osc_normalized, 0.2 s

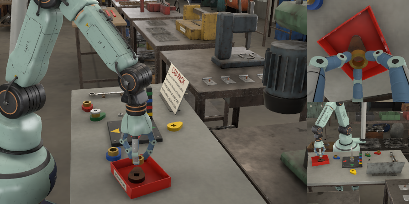R 314 -228 75, 0 0 -100, 71 -71 0, 29, tips 0 -21 146, 21 12 146, -19 11 146. Base. Camera 186 -1155 640, 17 91 -38, 98 -19 0

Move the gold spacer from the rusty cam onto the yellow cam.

[0.126, 0.202, 0.037, 0.000, 0.002, -0.051, 0.81, 0.000, 0.000, 0.000, 0.000, 0.000, 0.000, 0.000, 0.000, 0.000, 0.000, 0.000, 0.000]
